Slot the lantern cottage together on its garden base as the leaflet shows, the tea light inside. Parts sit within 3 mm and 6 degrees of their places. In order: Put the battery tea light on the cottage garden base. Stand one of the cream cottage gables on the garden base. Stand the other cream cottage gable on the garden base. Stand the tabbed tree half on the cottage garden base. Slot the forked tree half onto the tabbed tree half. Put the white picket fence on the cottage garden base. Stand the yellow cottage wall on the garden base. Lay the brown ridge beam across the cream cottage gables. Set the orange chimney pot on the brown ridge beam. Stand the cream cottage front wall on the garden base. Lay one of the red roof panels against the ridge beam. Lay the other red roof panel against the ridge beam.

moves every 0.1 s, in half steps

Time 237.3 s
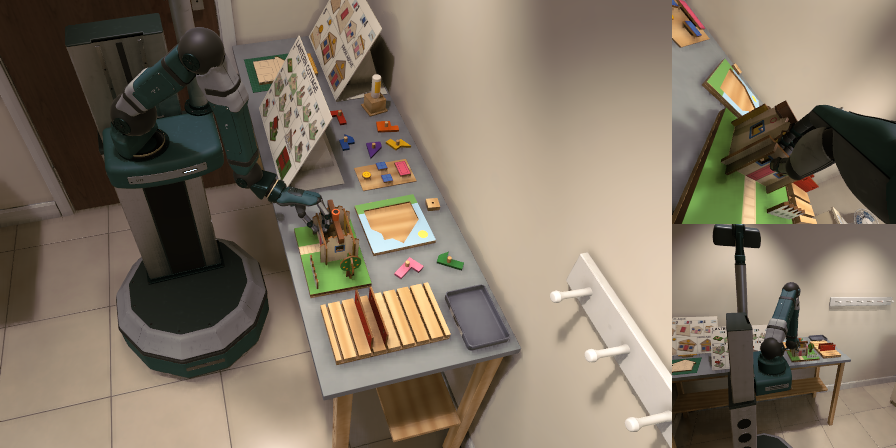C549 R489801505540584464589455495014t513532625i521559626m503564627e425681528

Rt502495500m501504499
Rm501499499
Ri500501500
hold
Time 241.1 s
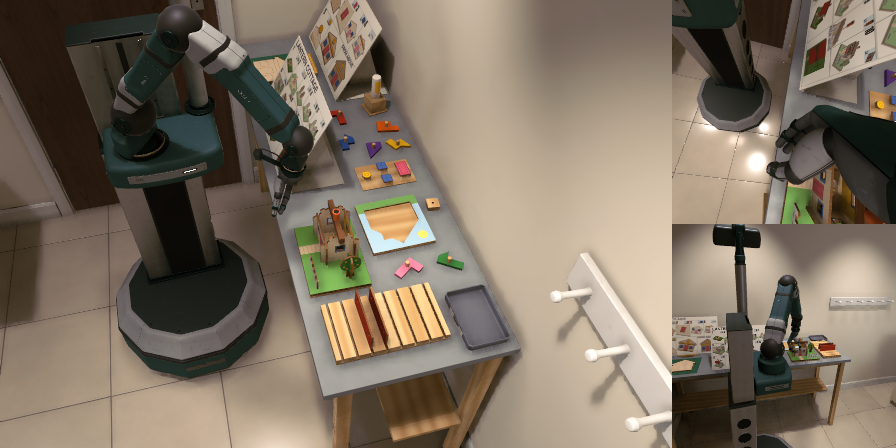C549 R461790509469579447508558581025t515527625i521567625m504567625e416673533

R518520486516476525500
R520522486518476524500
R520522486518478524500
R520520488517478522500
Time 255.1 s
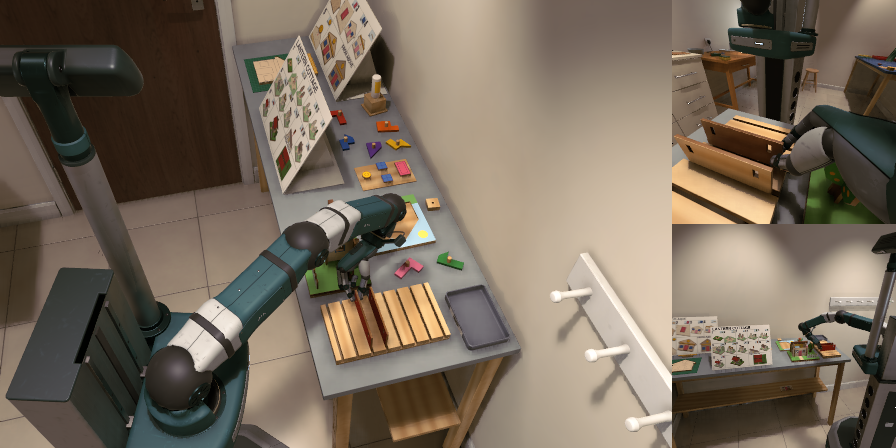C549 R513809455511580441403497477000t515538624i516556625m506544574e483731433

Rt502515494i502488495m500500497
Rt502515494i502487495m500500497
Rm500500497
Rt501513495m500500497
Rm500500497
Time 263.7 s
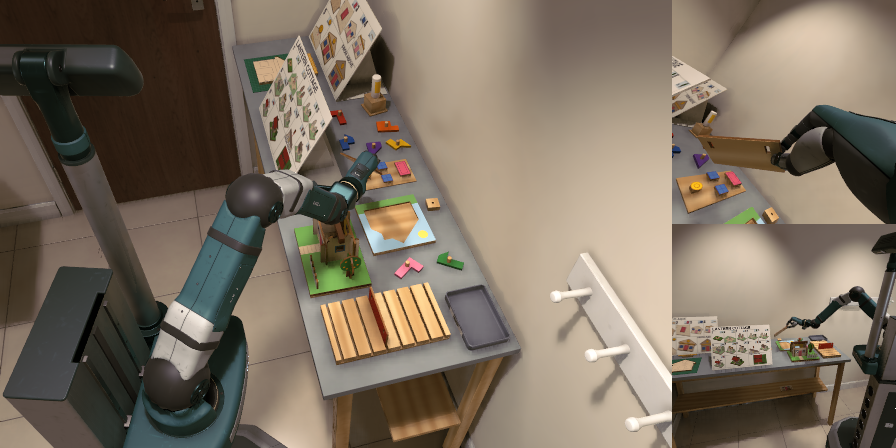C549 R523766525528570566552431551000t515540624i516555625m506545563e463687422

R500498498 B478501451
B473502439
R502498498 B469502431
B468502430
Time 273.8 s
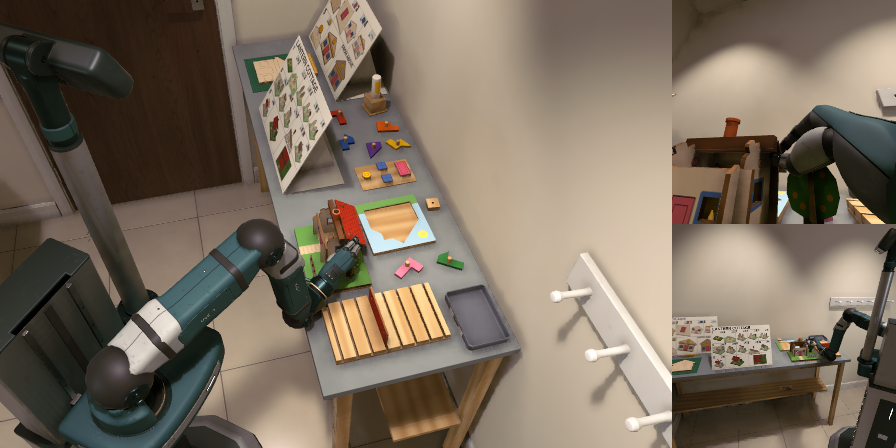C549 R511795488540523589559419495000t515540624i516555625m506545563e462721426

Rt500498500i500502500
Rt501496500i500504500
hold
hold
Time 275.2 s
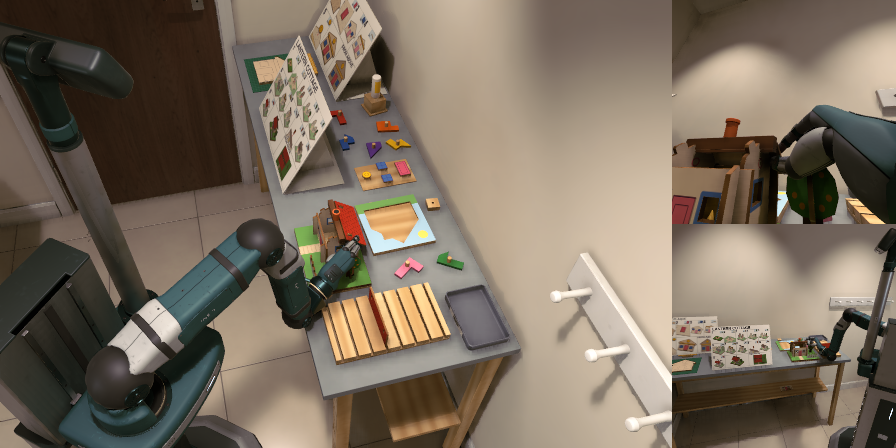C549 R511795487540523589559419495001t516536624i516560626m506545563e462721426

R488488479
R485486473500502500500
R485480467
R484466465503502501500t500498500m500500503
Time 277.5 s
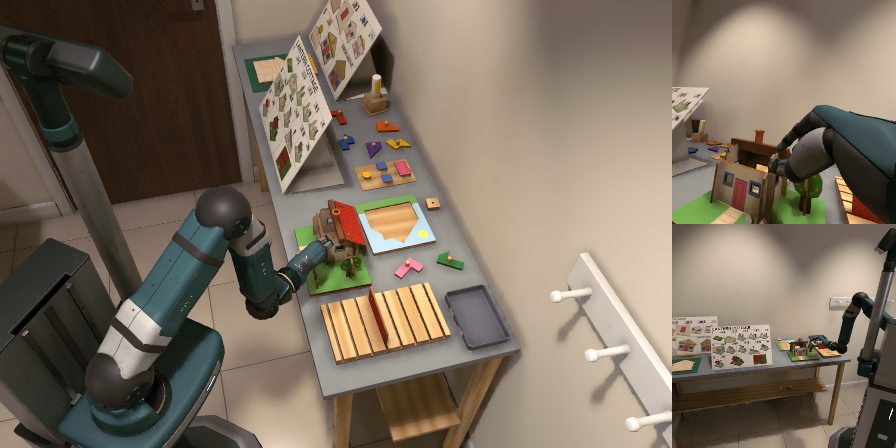C549 R488789481522555580577439521007t515531624i515562625m506544574e448692421

R440506517470488522500
R444506515470488522500
R446506516471488520500
R455504515476490516500
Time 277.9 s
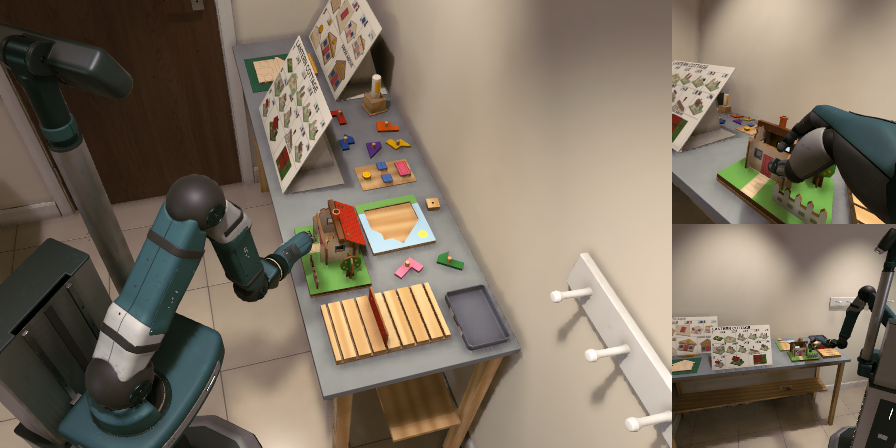C549 R476791484506573568582457538007t515531624i515562625m506544574e438682417

R464502512481492512500
R475502507487494509500
R484502504491496505500
hold
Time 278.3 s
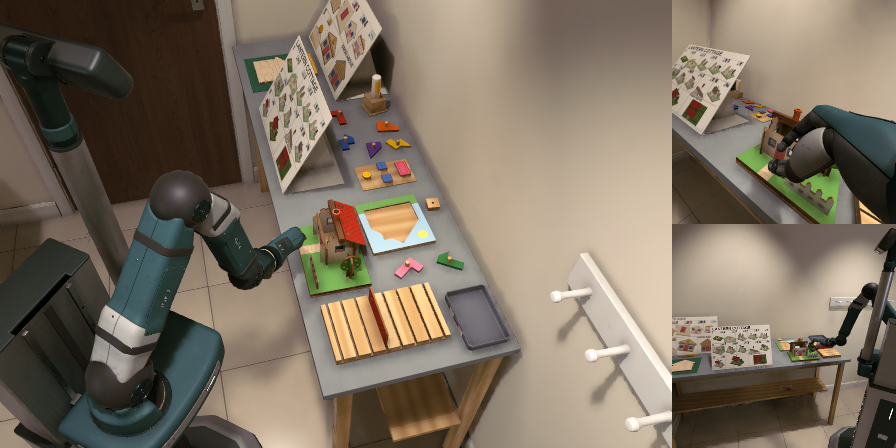C549 R470792486499580560583467545007t515531624i515562625m506544574e434678415

hold
hold
B503500496
B512500485
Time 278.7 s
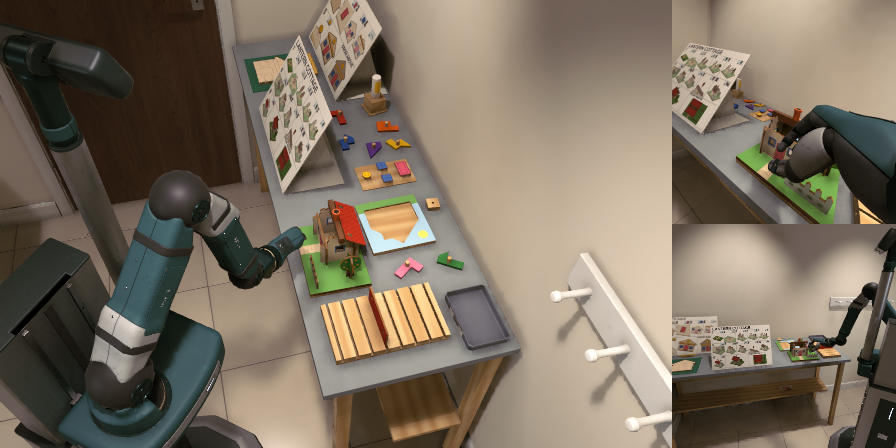C549 R471792485499580560583467545007t515531624i515562625m506544574e434678414

B526499469
R506500498 B539498454
R505500498 B549498443
B555497435
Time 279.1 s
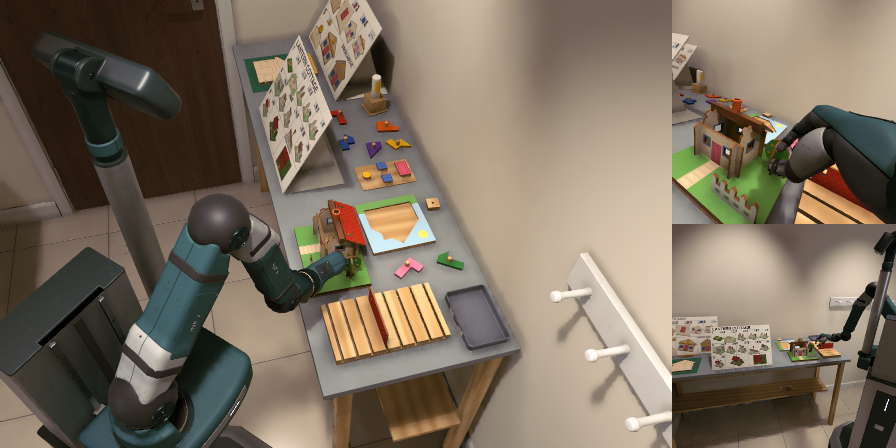C549 R502792464508580559589467533007t515531624i515562625m506544574e452678402

R499498498500500500500 B559497429
B558497430
B553497436
B545498444
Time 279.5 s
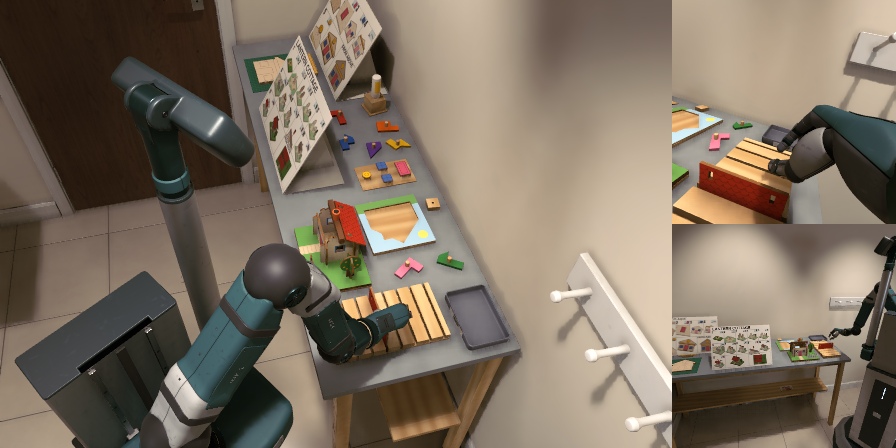C549 R537792428519580557593468515007t515531624i515562625m506544574e476678377

B534499459
R499500501 B520499476
R497500503
R496500504
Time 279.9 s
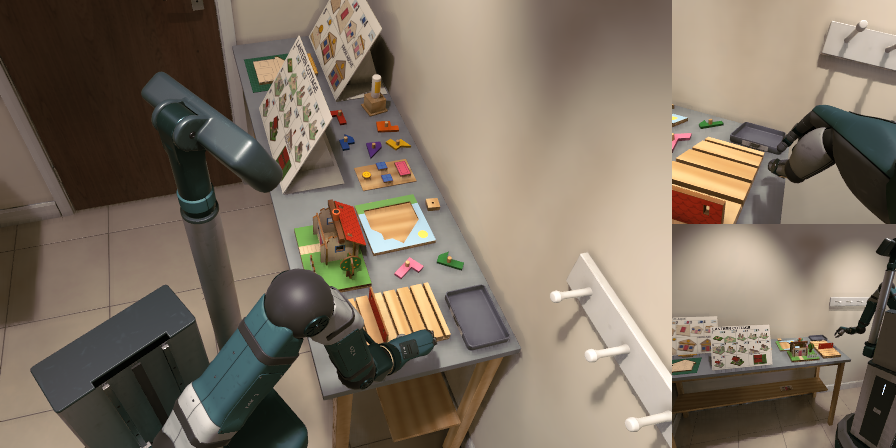C549 R546792416522580556594468509007t515531624i515562625m506544574e485678365

hold
hold
hold
hold
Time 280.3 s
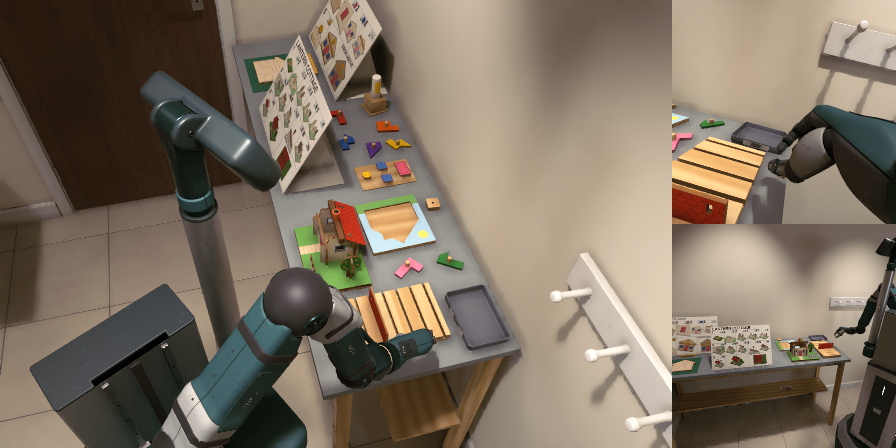C549 R546792416522580556594467509007t515531624i515562625m506544574e485678366

R493502504497498503500
R484504510494496508500
R472506517491494514500
R463508522489492520500
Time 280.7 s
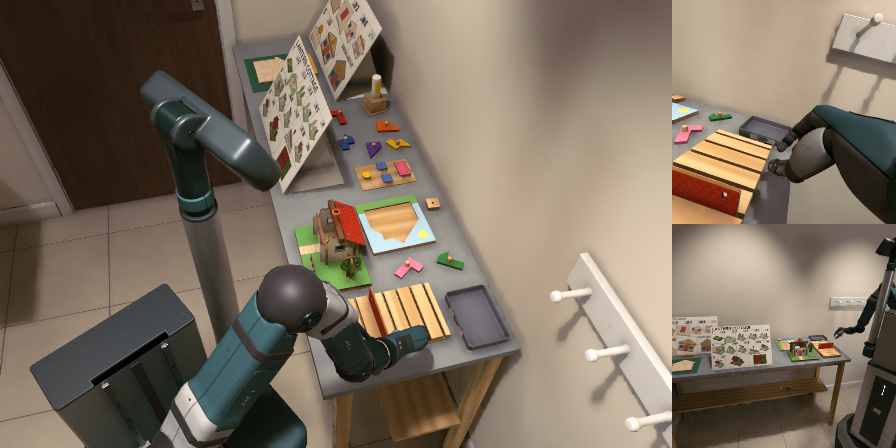C549 R542794419515584552596475513007t515531624i515562625m506544574e483676366

R459512527484490524500
R457512528483490522500
R460510525486490520500
R467508521487492515500
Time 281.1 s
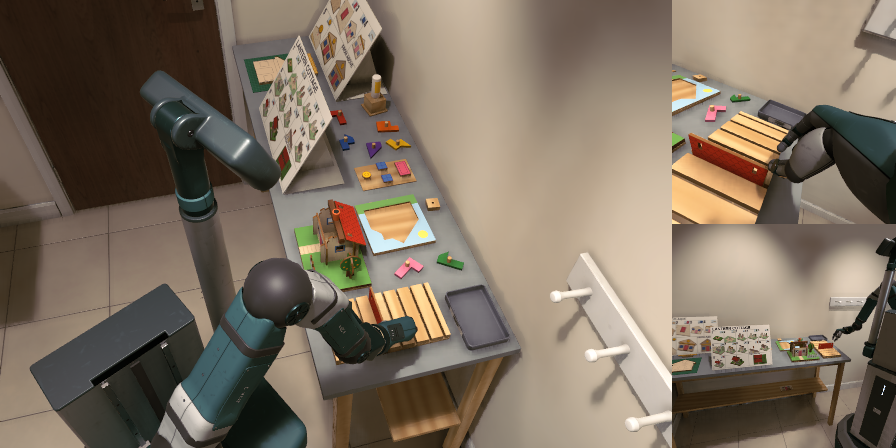C549 R533796424499590543597491522007t515531624i515562625m506544574e478674367

R479506515491496511500
R487504510496498507500
R493502504497498503500
hold
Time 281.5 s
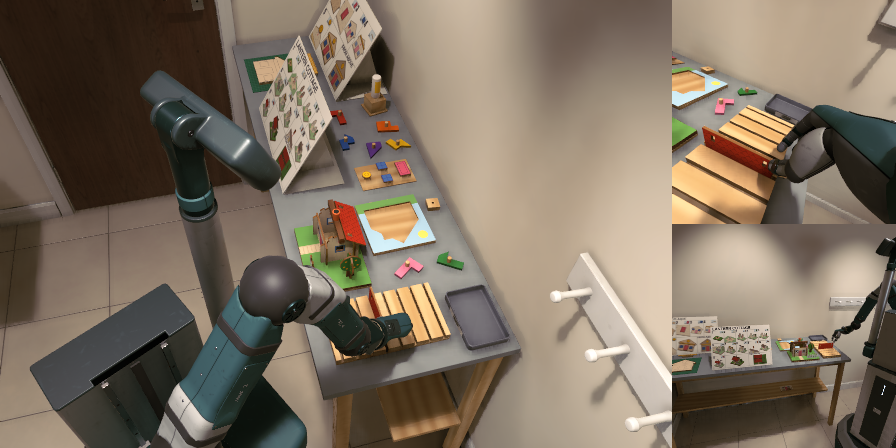C549 R531797425494591540597496524007t515531624i515562625m506544574e476673367

hold
hold
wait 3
R500514500
R501530499
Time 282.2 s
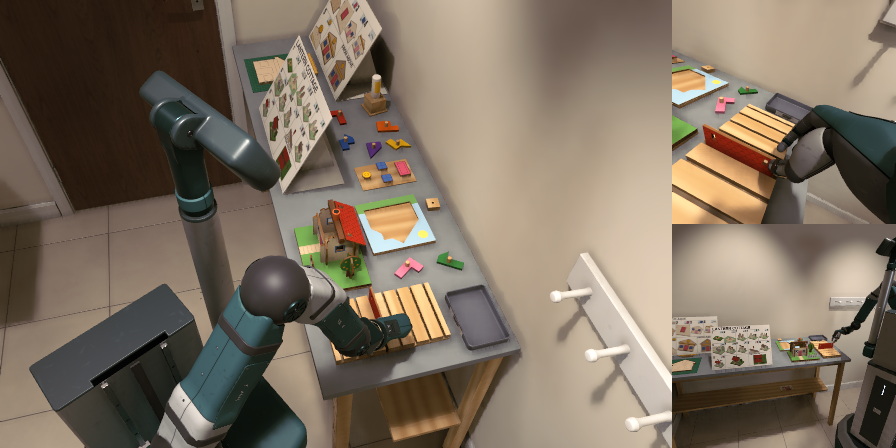C549 R530799425494591540597496524007t515531624i515562625m506544574e477674368

R501542499
R500544500
R500536500
R500524500
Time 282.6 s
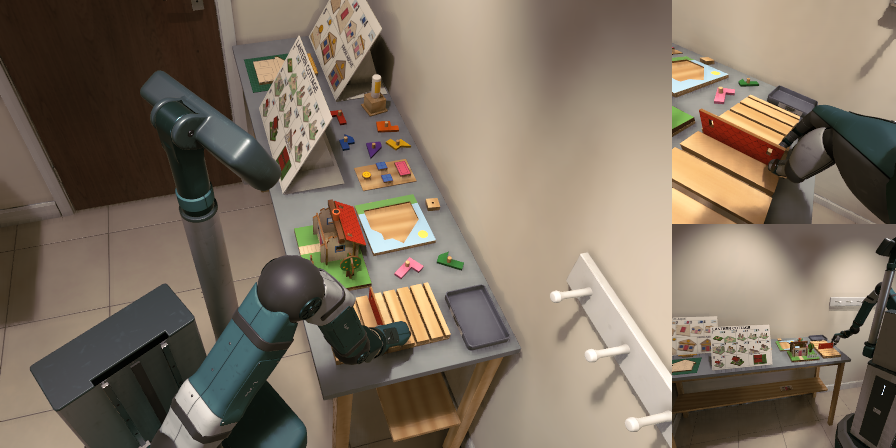C549 R531807425494591540597496524007t515531624i515562625m506544574e482679372

hold
hold
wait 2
Rt500504500i500495500
hold
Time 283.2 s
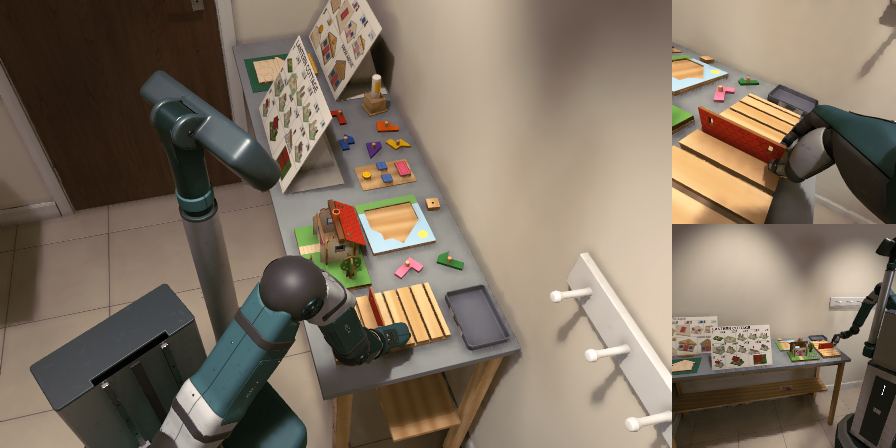C549 R531808425494591540597496524005t515532624i515561626m506544574e483680373

Rt500504500i501494500
Rt500504500i501494500
Ri501494500
Rt500504500
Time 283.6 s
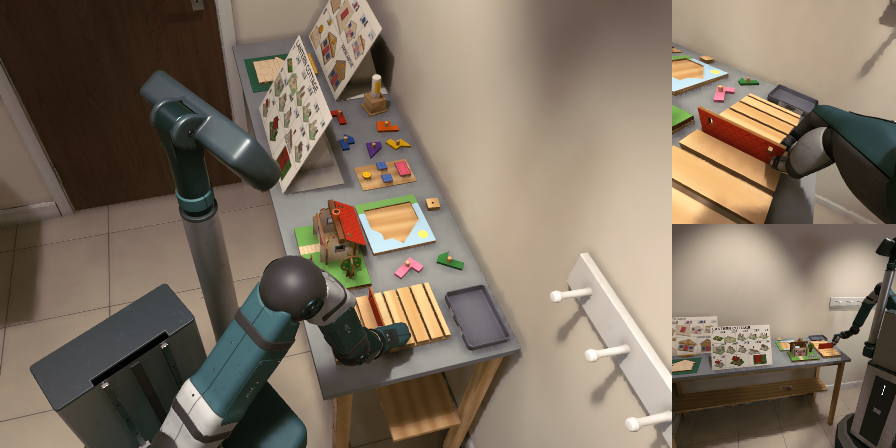C549 R531808425494591540597496524000t515536624i516554626m506544574e483680373

Rt500501500i500497499
Rt500502499i500496498m500500498
Rt500503499m500500497
Ri500499499m500500497
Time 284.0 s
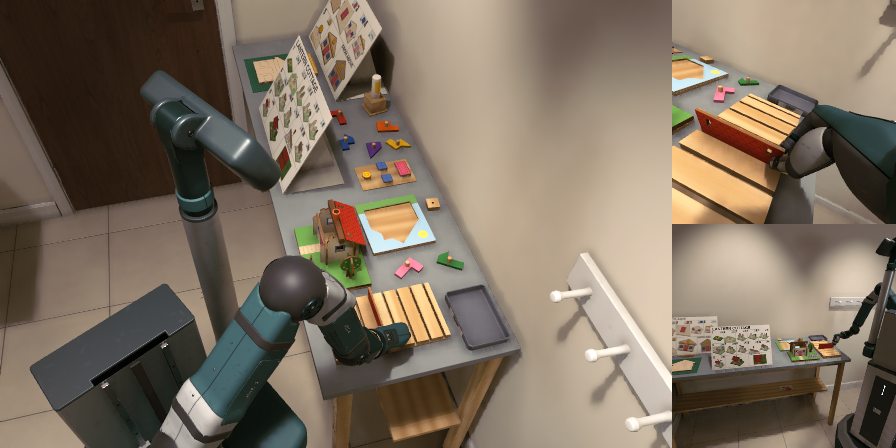C549 R531808425494591540597496524000t515535625i517551625m506544572e483680373

R499502499m500500497
hold
R499500499
R500490500
R499478501
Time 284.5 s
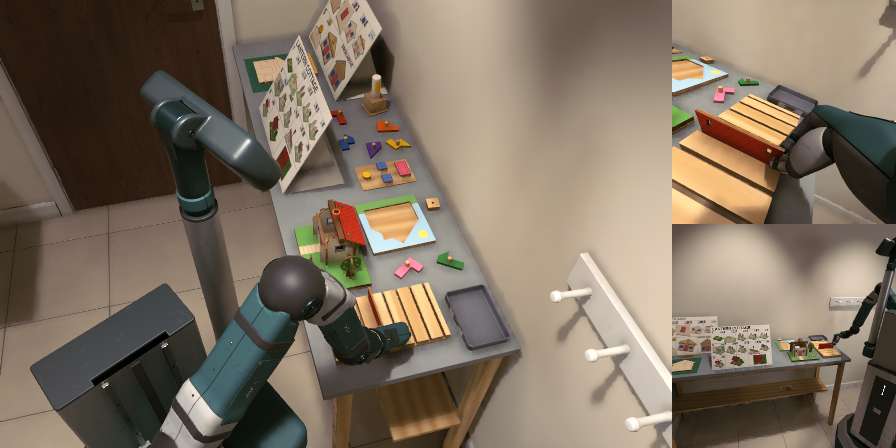C549 R531807425494591540597496524000t515535625i517551625m506544569e482680373

R499470501
R500468500
R500464500
R499458499
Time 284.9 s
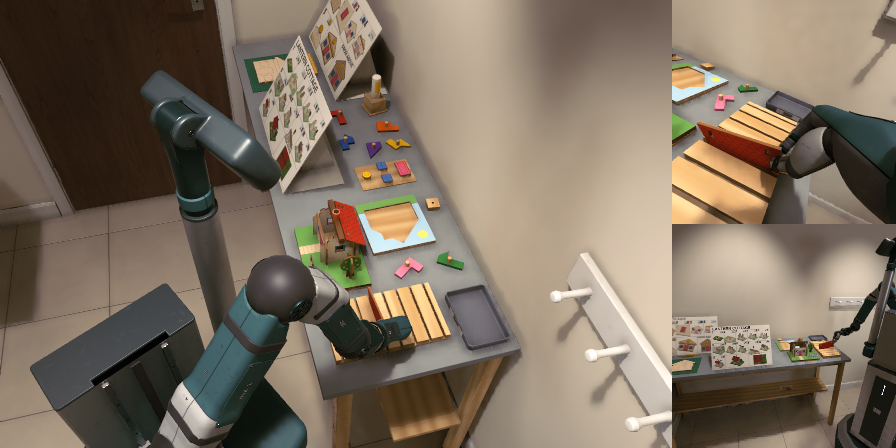C549 R531800425494591540597496524000t515535625i517551625m506544569e479675369

R497456500
R500456500
R500458500
R500456500
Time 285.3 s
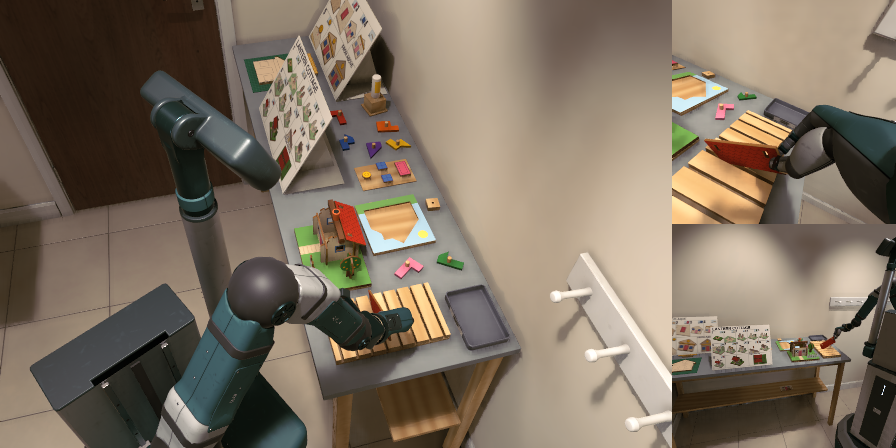C549 R531791425494591540597496524000t515535625i517551625m506544569e473670364

R499456501
R499456501
R500458500
R500458500
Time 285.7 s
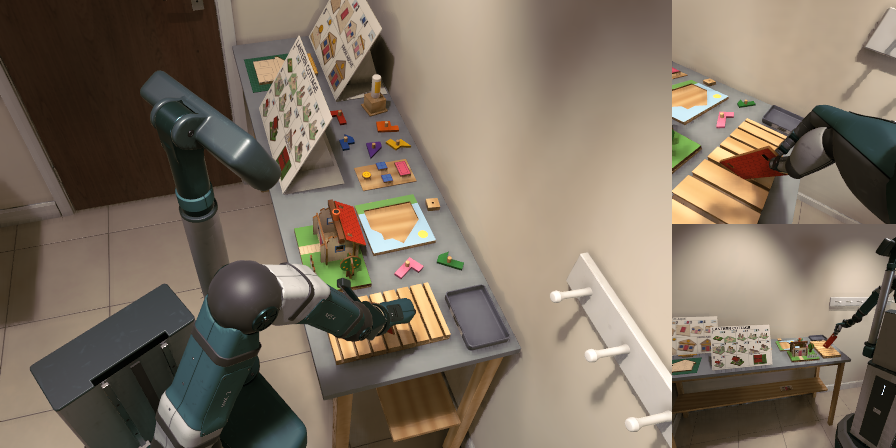C549 R531782425494591540597496524000t515535625i517550625m506544569e468666360

R500456500
R499458501
R500468500
R500478500
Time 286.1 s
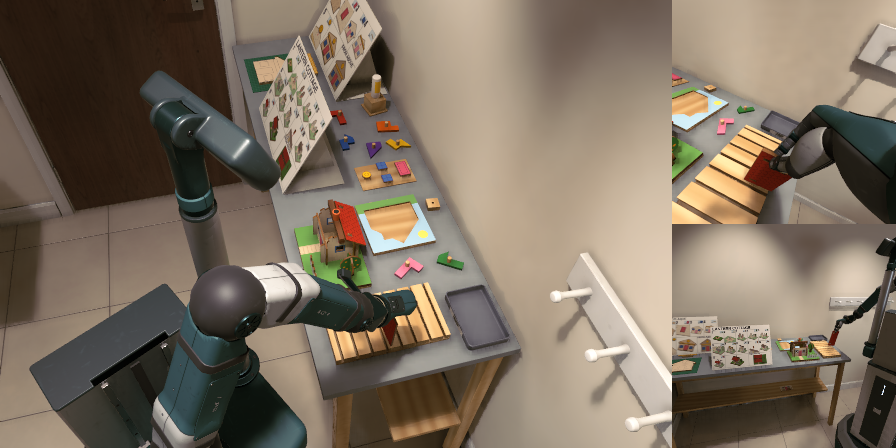C549 R531774425494591540597496524000t515535625i517550625m506544569e463663356

hold
hold
hold
hold
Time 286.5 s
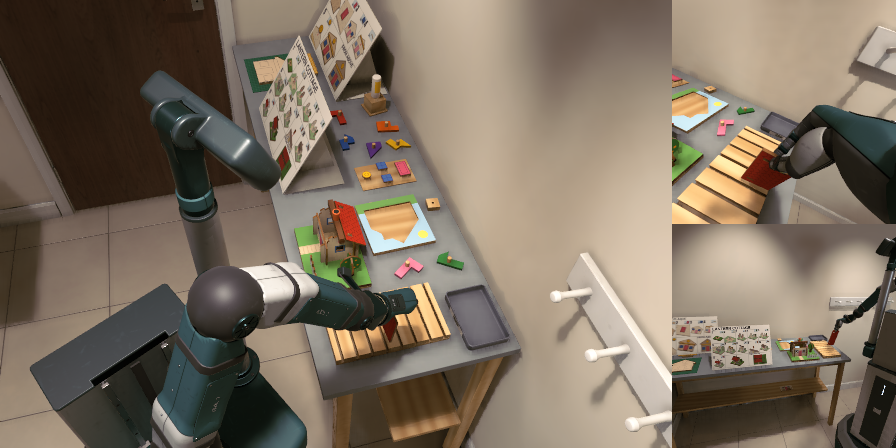C549 R531773425494591540597496524000t514534625i517550625m506544569e462663355

hold
hold
hold
hold
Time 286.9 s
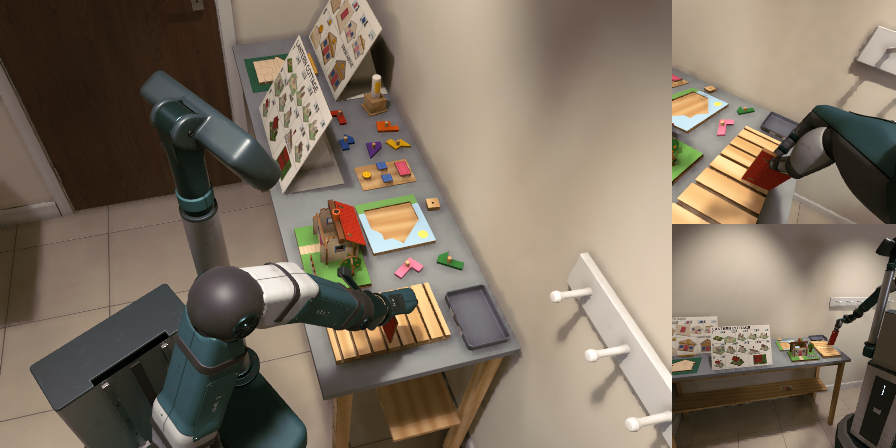C549 R531773425494591540597496524000t514534625i517550625m506544569e462663355

hold
hold
hold
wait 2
Rt502510497i500498499
